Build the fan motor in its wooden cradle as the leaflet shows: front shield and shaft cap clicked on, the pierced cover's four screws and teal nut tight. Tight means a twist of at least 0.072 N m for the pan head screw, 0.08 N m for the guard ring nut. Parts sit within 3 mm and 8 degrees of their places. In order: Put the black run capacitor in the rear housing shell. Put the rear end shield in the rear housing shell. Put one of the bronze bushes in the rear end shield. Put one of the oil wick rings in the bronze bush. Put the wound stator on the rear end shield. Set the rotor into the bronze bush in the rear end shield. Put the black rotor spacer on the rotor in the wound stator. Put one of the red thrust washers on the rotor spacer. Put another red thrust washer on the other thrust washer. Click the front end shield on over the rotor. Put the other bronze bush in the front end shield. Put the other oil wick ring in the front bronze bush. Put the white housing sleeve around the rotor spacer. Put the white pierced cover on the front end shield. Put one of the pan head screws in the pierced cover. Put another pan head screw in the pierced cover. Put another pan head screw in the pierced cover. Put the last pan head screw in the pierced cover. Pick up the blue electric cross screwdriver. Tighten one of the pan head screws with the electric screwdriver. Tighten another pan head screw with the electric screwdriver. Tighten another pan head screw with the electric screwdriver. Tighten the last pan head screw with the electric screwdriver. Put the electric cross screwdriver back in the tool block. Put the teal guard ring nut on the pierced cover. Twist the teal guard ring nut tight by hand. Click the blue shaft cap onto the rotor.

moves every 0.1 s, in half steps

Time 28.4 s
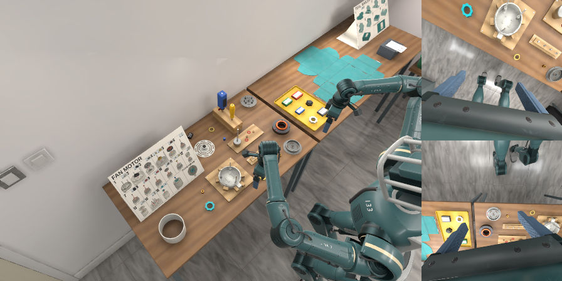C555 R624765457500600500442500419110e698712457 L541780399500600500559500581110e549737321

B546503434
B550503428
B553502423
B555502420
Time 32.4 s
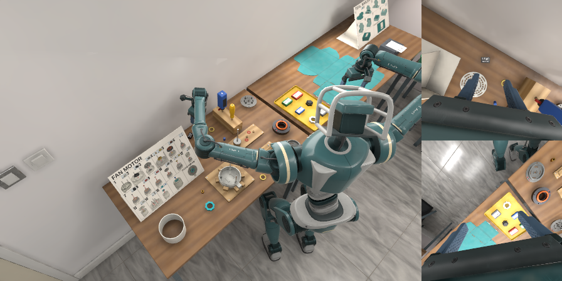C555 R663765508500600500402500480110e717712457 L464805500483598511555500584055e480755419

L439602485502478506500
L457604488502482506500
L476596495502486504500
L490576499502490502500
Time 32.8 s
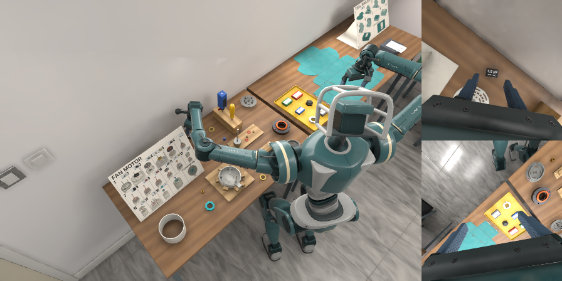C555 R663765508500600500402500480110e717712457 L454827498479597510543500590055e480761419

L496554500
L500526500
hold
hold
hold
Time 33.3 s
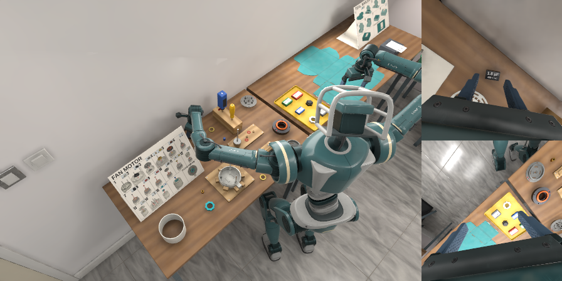C555 R663765508500600500402500480110e717712457 L454834498478597510541500591055e480763421

hold
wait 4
L498520502500494502500
L494538506500490502500
L492544508
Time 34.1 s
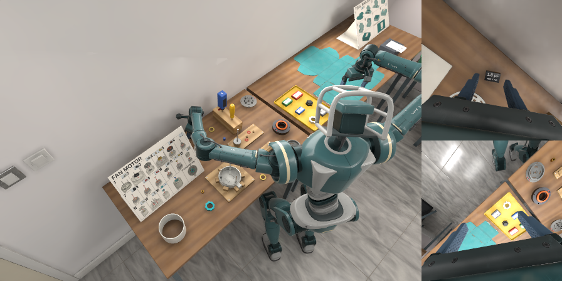C555 R663765508500600500402500480110e717712457 L454838499477597509538500593055e480764422

L492538506500496500500
L494526502
L498514502
hold
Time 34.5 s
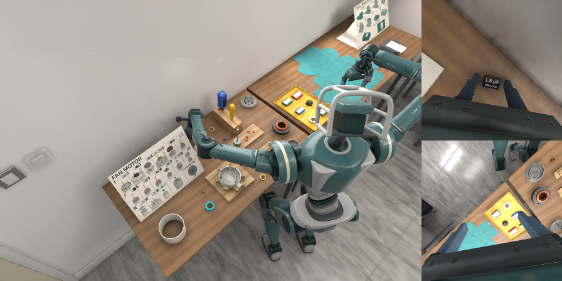C555 R663765508500600500402500480110e717712457 L452844500477597509536500593055e481766425

hold
L500500498500500500460
L500500498500500500460
L500500500500500500460
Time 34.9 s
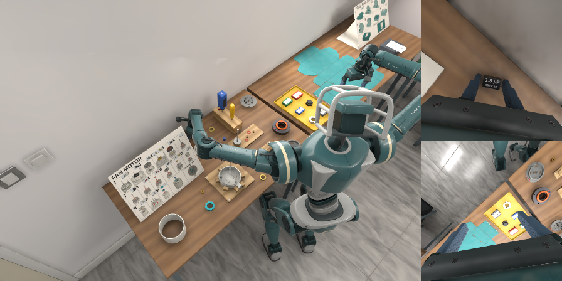C555 R663765508500600500402500480110e717712457 L453844500477597509536500593042e481766425

L500500500500500500460
L500500500500500500490
L500500500500500500490
L500500500500500500490
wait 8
L502482498e498486494
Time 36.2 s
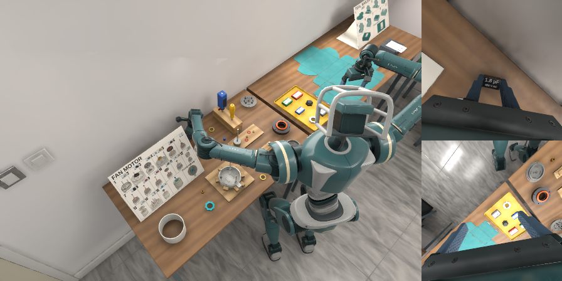C555 R663765508500600500402500480110e717712457 L453844500477597509536500593036e481766425

L504470498
L506486498
L506514498
L504524498
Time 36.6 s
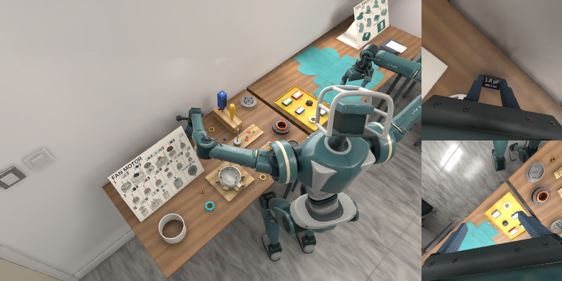C555 R663765508500600500402500480110e717712457 L454842499477597509536500593036e481765424

L502516500
L500508500
hold
hold
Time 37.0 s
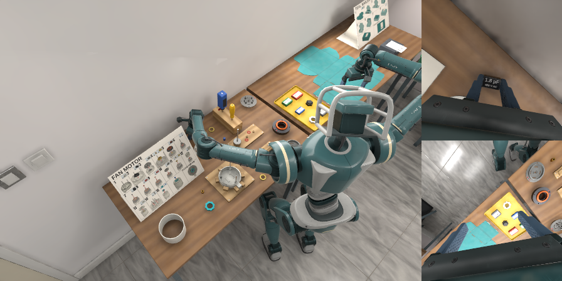C555 R663765508500600500402500480110e717712457 L454844499477597509536500593036e481765424

L500502500500500500516
hold
hold
hold
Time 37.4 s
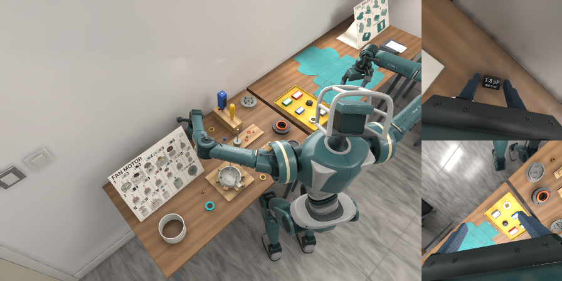C555 R663765508500600500402500480110e717712457 L454844499477597509536500593052e481765424

hold
hold
L500480500
L500460500498500496503
L502444498491500476500
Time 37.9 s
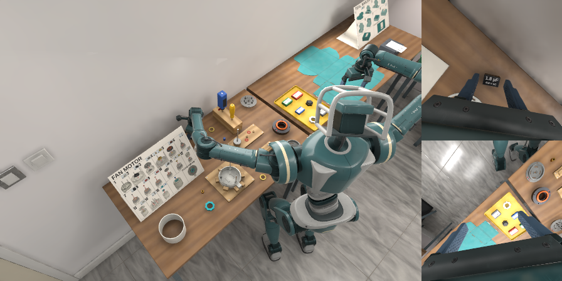C555 R663765508500600500402500480110e717712457 L454839499480598507536501593055e481764424

L504444498486500459500
L504470502488500465500
L502498502493500482500
L502510500
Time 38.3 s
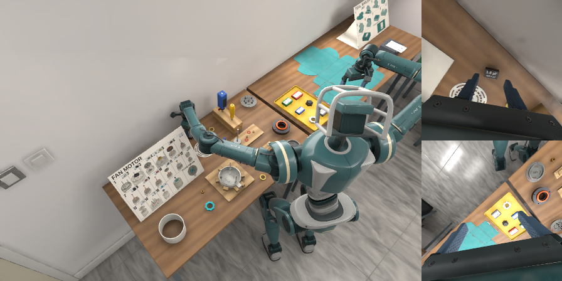C555 R663765508500600500402500480110e717712457 L454834499500600500536500593055e483764430

L500506498500500500500
hold
hold
hold
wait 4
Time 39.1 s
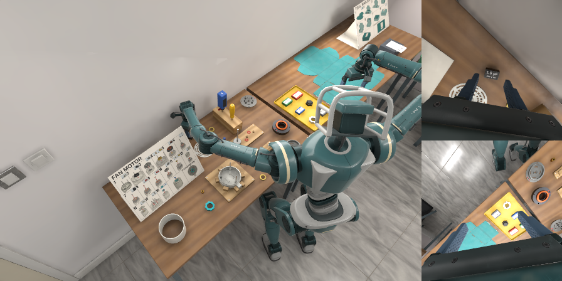C555 R663765508500600500402500480110e717712457 L454834499500600500536500593055e483764430

L500518500
L500536498
L500544498500498498500
L500538500
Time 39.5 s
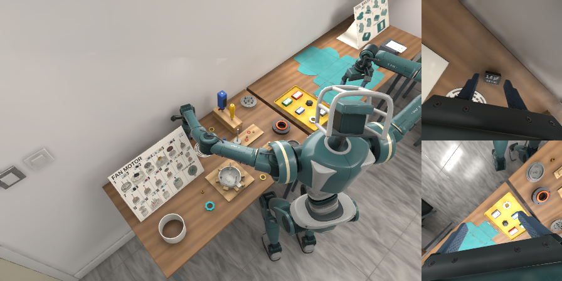C555 R663765508500600500402500480110e717712457 L454840498500600500535500594055e484767431

L500524500500500500500
L500512500
L498506500
hold
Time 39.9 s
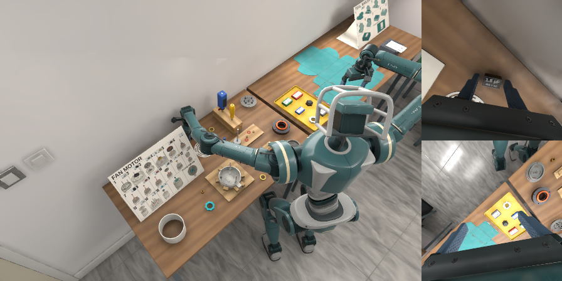C555 R663765508500600500402500480110e717712457 L454844499500600500535500594055e484768432

L500500500
L500498500500500500460
L500498500500500500460
L500500500500500500460
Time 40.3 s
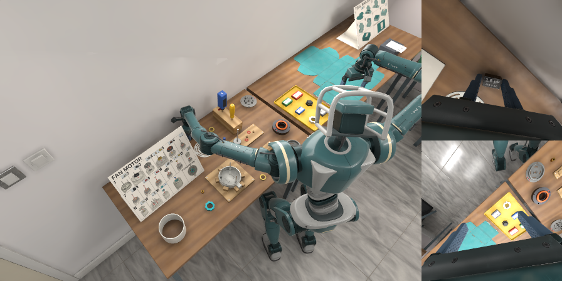C555 R663765508500600500402500480110e717712457 L454844499500600500536500593039e484768432

L500500500500500500460
L500500500500500500490
L500500500500500500490
L500500500500500500490
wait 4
L502482500
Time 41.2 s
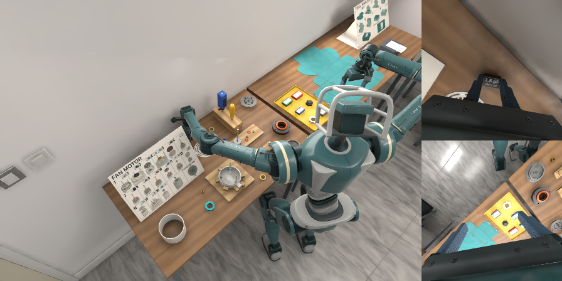C555 R663765508500600500402500480110e717712457 L454844499500600500535500593036e484768432

L504462498
L516444495
L535438490
L561426483
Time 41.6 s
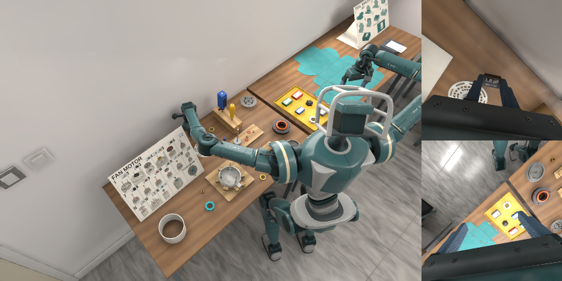C555 R663765508500600500402500480110e717712457 L456835498500600500536500593036e482764427

L583420477
L599418472e489468447
L604422470
L608426468
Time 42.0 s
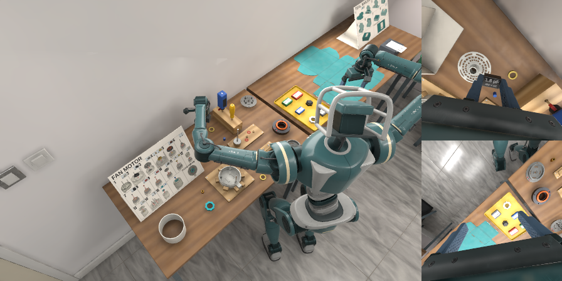C555 R663766508500600500402500480110e717713457 L474819492499600501536500593036e479758416

L610430468
L610432468
L612434468
L616436467
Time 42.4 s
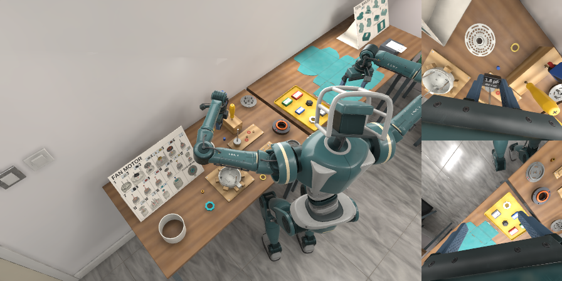C555 R663765508500600500402500480110e717713457 L500802484499600500535500594036e479755412

L616440467
L616442467e507468526
L618444467500500498500e512462535
L620450467e514460541
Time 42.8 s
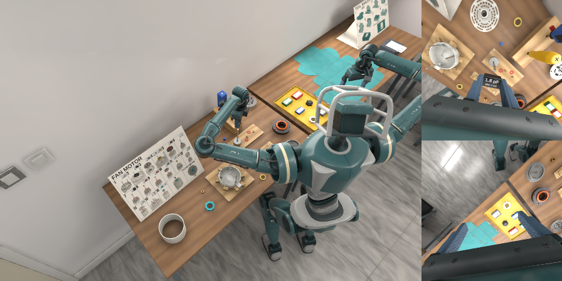C555 R663765508500600500402500480110e717712457 L524790477499600501535500594036e480749417

L612462468e521462549
L589480475e518470541
L561498485e514480529
L532504492
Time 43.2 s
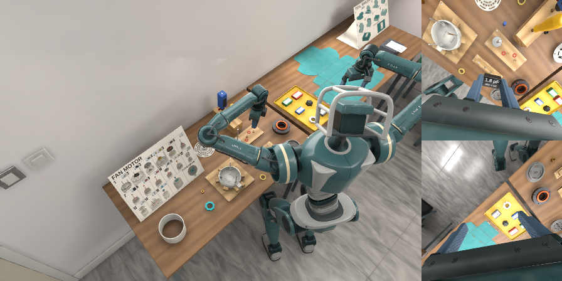C555 R663766508500600500402500480110e717712457 L541785471499600500535500594036e484743425

hold
hold
hold
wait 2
L502500502
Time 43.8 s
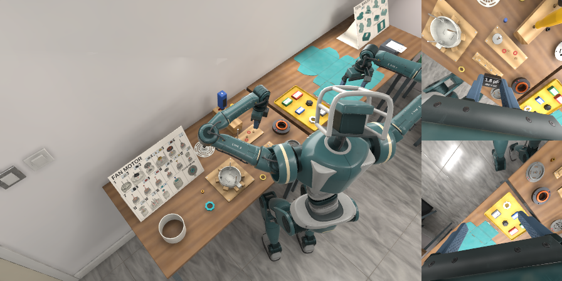C555 R663765508500600500402500480110e717712457 L543785471500600500535500594036e484742425

hold
hold
hold
B499500501
B497503508
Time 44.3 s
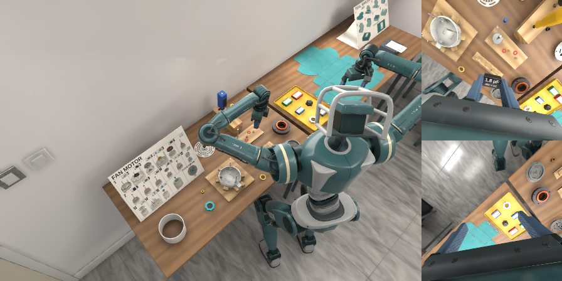C555 R663765508500600500402500480110e717712457 L544785471500600500535500594036e484742426

B494509521
B489517536
B485523549
B481527560
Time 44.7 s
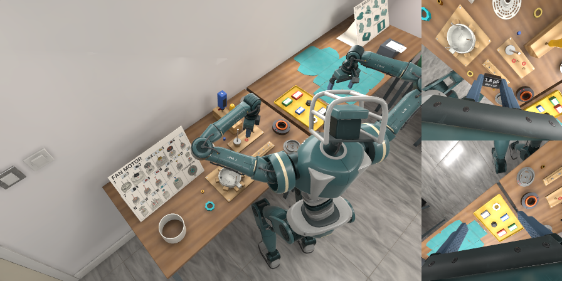C555 R644765507500600499405500469110e706712461 L530785456500600500524500597036e478742408

B478530568
B476532574
B476532575
B478531572
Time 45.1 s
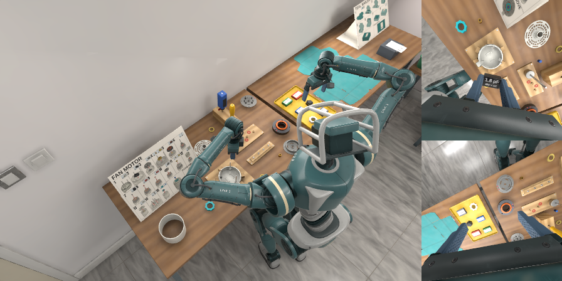C555 R610765498500600500414500449110e682712467 L509785424500600500503500600036e469742367

B479529567
B482525557
B485521546
B490515533
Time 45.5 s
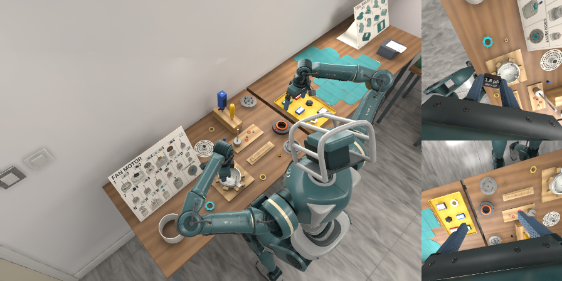C555 R588765487500600500422500437110e660712467 L500785399500600500488500599036e468742332

B495508518
hold
hold
hold
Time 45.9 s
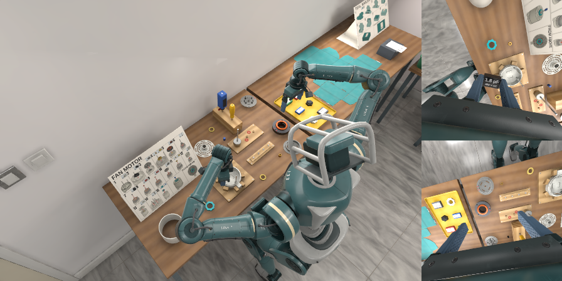C555 R584765485500600500424500435110e657712467 L498785394500600500485500599036e469742326

hold
hold
L502478502500502500500
L505466512500510500500
